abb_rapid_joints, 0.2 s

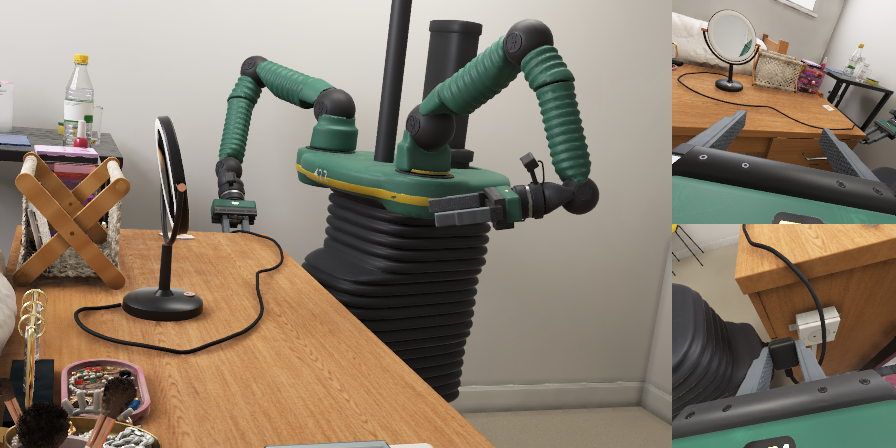R joints 78 71 32 129 12 20 35, 311 -186 697, 19 73 -66, 97 -25 0, 35. L joints 92 47 -4 109 51 94 20, 237 463 922, 81 -54 -23, -54 -84 5, 110. Torso joints 563. Base. Camera 1232 1608 1155, -55 -82 -18, -84 54 10
T_ROB_R: MoveAbsJ [77.6,71.1,32.0,128.9,12.4,19.7,35.3], vmax, fine, tool0;
T_ROB_R: g_MoveTo 35.0;
T_ROB_L: MoveAbsJ [91.9,46.6,-3.8,109.5,51.0,94.0,20.0], vmax, fine, tool0;
T_ROB_L: g_MoveTo 110.0;
Set_torso [563.0];
Set_base [0.0,0.0,0.0];

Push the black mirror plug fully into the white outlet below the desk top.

T_ROB_R: MoveAbsJ [79.2,82.0,30.6,115.3,10.9,32.0,32.0], vmax, fine, tool0;
T_ROB_R: g_MoveTo 0.0;
T_ROB_L: MoveAbsJ [91.9,46.6,-3.8,109.6,51.0,94.0,20.0], vmax, fine, tool0;
